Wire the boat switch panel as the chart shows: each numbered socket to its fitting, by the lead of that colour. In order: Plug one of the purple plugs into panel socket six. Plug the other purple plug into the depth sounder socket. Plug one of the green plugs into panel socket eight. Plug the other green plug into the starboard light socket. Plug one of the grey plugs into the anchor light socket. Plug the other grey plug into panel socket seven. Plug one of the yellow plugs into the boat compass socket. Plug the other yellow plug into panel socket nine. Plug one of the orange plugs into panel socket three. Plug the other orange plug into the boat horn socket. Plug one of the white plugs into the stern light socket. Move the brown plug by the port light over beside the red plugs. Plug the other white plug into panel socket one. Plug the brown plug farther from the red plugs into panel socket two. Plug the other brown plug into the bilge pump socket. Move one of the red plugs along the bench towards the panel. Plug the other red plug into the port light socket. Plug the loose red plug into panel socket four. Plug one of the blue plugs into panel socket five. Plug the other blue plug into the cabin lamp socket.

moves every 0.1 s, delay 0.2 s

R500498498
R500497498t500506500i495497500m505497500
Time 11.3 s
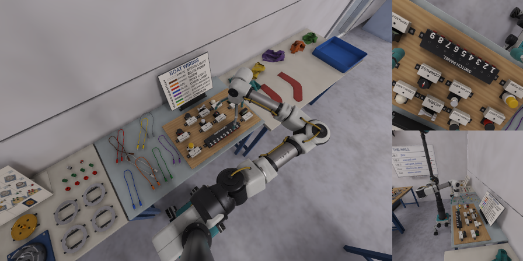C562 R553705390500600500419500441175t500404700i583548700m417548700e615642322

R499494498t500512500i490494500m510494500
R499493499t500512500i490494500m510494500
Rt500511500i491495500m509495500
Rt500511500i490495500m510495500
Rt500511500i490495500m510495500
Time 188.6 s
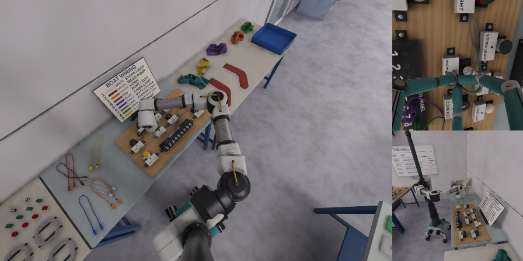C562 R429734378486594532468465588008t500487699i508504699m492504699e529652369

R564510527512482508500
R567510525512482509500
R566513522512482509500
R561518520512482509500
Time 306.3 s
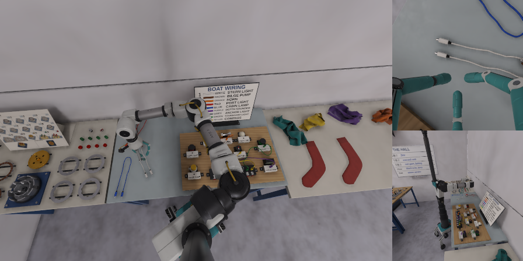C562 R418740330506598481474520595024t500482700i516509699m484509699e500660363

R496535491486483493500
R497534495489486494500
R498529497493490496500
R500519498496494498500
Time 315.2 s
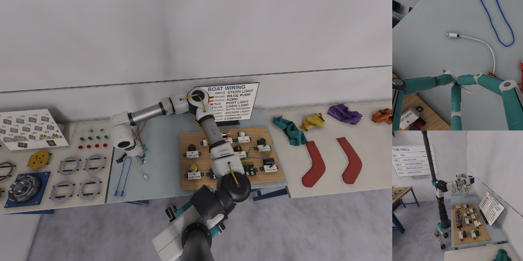C562 R424718325497600506457493590007t500485700i507502699m492502699e504642364

R505509508
hold
hold
hold
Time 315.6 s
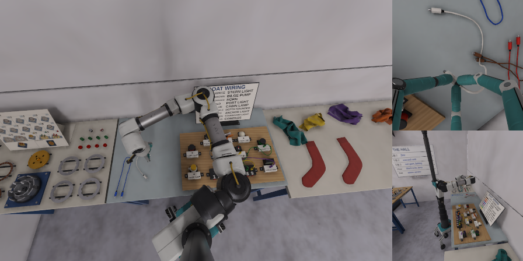C562 R428724333490597522460475588007t500485700i507501699m492502699e509641365

hold
hold
hold
hold
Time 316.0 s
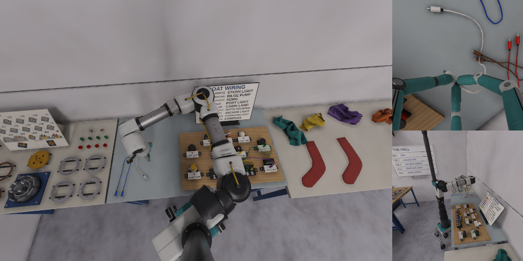C562 R428724334490597523459475588007t500485700i507501699m492502699e508641365

R500499498
hold
B498495496
B493484489
R502499499501500501500 B487470480
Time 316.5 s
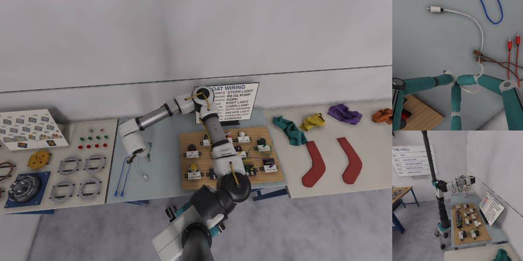C562 R428724333490597523459475588007t500485700i507501699m492502699e508641365

B482458472
B478449466
B475443461
B474440459
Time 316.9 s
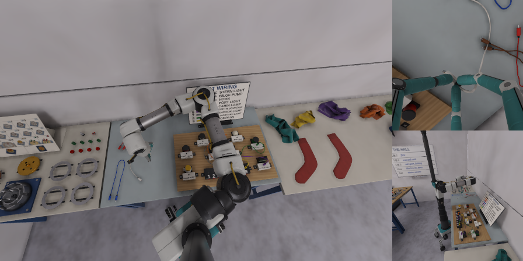C562 R431724335490597524459474588007t500485700i507501699m492502699e515641368

B474441459
B475445461
B477451464
B481459470
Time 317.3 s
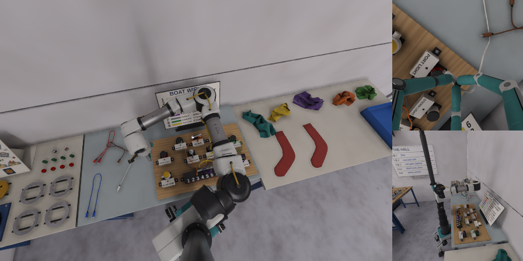C562 R430724334489597524460474588007t500485700i507501699m492502699e516641366

B486469478
B492481487
hold
hold
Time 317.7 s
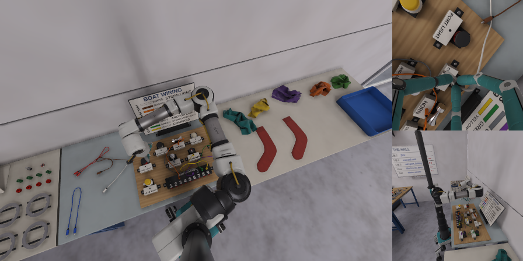C562 R426724332488597523460474588007t500485700i507501699m492502699e504641363

hold
hold
hold
hold
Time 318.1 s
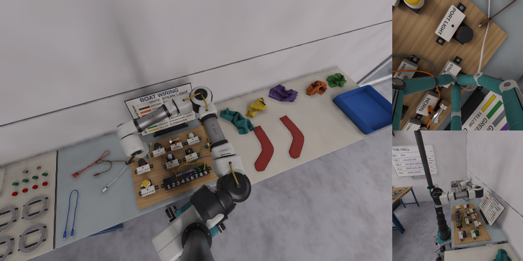C562 R426724332489597524459474588007t500485700i507501699m492502699e505641363

hold
hold
hold
hold
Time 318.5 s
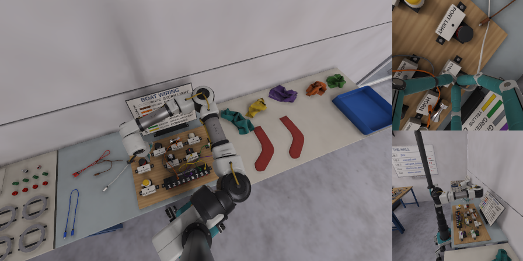C562 R428724334489597524460474588007t500485700i507501699m492502699e509641365

hold
hold
R506508507506501503500
R511518515512502505500
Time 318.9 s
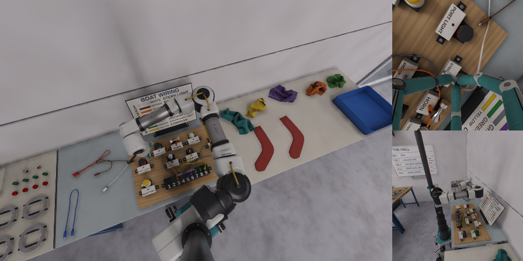C562 R428724333489597524460474588007t500485700i507501699m492502699e508641365

R517528522517503507500
R517532523519503508500
R516536522521503509500
R514539519521503509500
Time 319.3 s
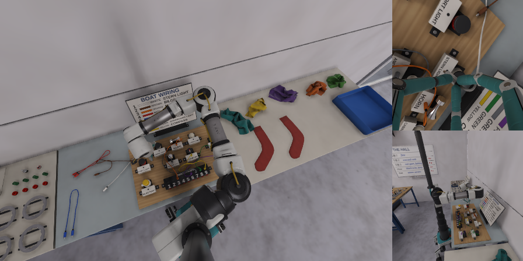C562 R431729339485593534463463585007t500485700i507501699m492502699e510642366

R511542513521502508500
R508542507519502507500
R504537502515502506500
R502529499510501504500
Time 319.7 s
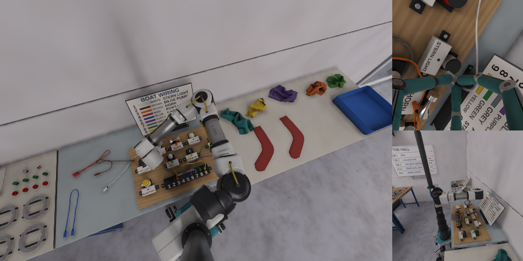C562 R435740347479582553469443576007t500485700i507501699m492502699e508648366

R500517498
hold
R500501499
hold
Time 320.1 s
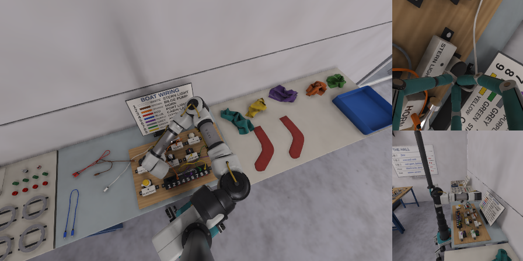C562 R436752349475571566475429566007t500485700i507501699m492502699e501657363

R500499499
hold
hold
hold
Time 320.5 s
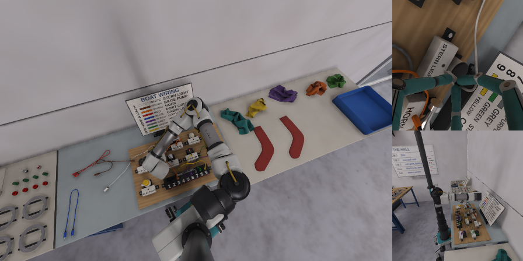C562 R436753349474570566475429566007t500485700i507501699m492502699e501657363

R500499499
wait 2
R498502501
R496505502501500501500
R496508501
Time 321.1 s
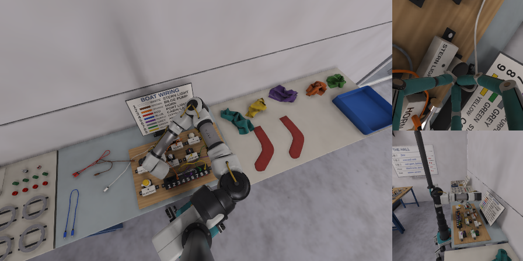C562 R436753349474570566475429566007t500485700i507501699m492502699e501657363

R498508500
R499507499
R500505498
R500505498
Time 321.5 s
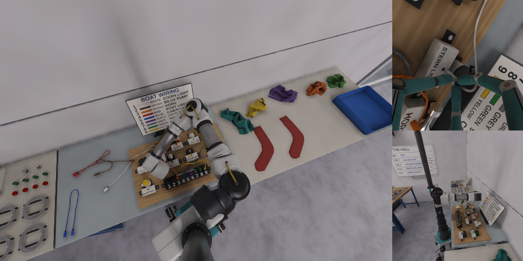C562 R435755350474570567475428565007t500485700i507501699m492502699e501659363

R500505497
hold
R500503498
hold
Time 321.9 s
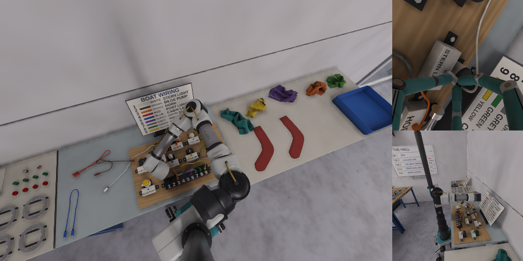C562 R435757350474569567476428565008t500485700i507503699m492503699e500660363

hold
R501504498
R502506497
R502509496
R502511496
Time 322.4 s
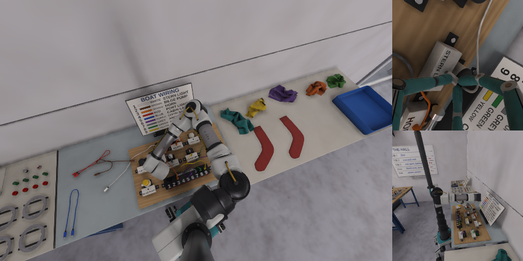C562 R435757350474569567476428565009t500485700i507504699m492504699e500661363

R502514496i489493496m511493496
R502515496i489491495
R502513497m511489495
Ri489491496m511491496
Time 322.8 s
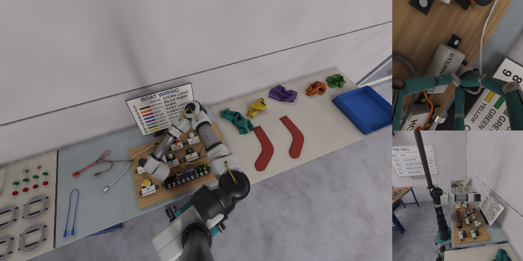C562 R435759350473569567476427565012t500485700i507508699m493508699e499663363

R501509499
hold
hold
hold
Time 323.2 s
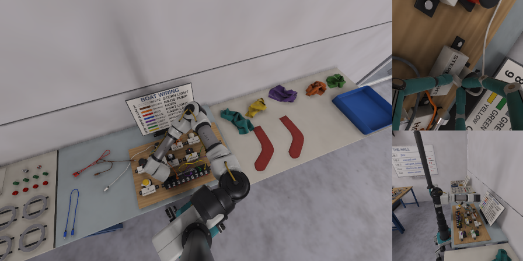C562 R435761349473568568476427564014t500485700i507510699m492511699e498664363

hold
hold
hold
hold
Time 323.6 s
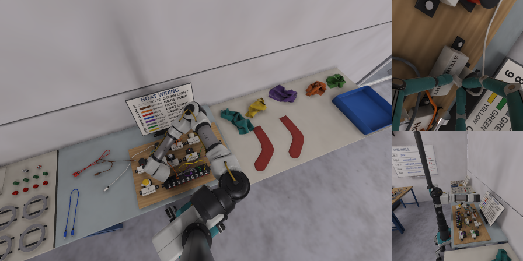C562 R435761349473568568476427564015t500485700i507511699m492511699e498664363

hold
R500500502t500499500i508498500m493497500
R499494504t500497500i511499500m490498500
R498493505i512498500m489498501
